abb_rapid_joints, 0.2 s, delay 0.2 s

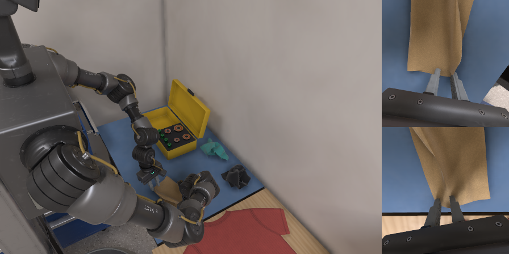R joints 35 13 -59 64 -69 -51 13, 449 -130 15, 0 0 -100, 98 22 0, 20. L joints 55 15 -115 87 -43 -36 76, 390 88 19, 13 -11 -98, -97 -23 -10, 24. Torso joints 930. Base. Camera 88 -672 1072, 41 64 -65, 85 -52 3
T_ROB_R: MoveAbsJ [35.2,12.8,-59.0,63.8,-69.2,-50.9,13.0], vmax, fine, tool0;
T_ROB_R: g_MoveTo 20.5;
T_ROB_L: MoveAbsJ [55.4,14.8,-114.7,86.8,-42.9,-35.7,76.0], vmax, fine, tool0;
T_ROB_L: g_MoveTo 23.9;
Set_torso [930.2];
Set_base [0.0,0.0,0.0];

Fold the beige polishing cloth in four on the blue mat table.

T_ROB_R: MoveAbsJ [35.3,13.0,-58.4,64.9,-70.9,-51.4,14.4], vmax, fine, tool0;
T_ROB_L: MoveAbsJ [55.8,15.3,-114.4,88.1,-43.7,-36.2,76.7], vmax, fine, tool0;
Set_base [0.1,0.0,0.0];
